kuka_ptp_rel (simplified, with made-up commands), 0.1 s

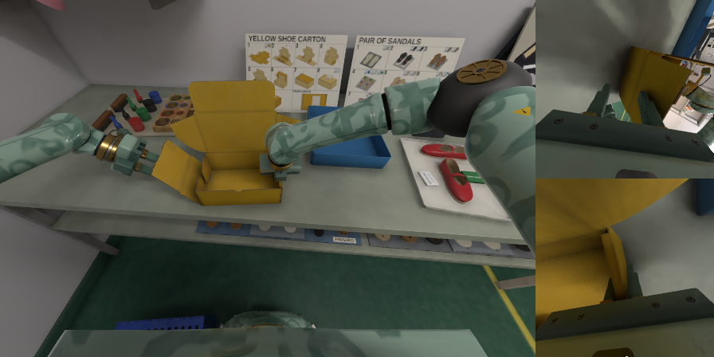R joints 106 10 -123 90 94 -65 103, 539 -33 22, 31 1 -95, 4 -100 0, 9. L joints 77 65 -81 84 153 -78 27, 509 294 86, 4 -74 -67, 3 -67 75, 48. Torso joints 287. Base. Head 0 52. Camera 161 0 495, 62 0 -79, 0 -100 0

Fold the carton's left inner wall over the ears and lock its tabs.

R: GRIP(8.8)
L: PTP_REL {A1 0.60, A2 -0.71, A3 0.05, A4 2.00, A5 -1.67, A6 1.60, A7 2.22}
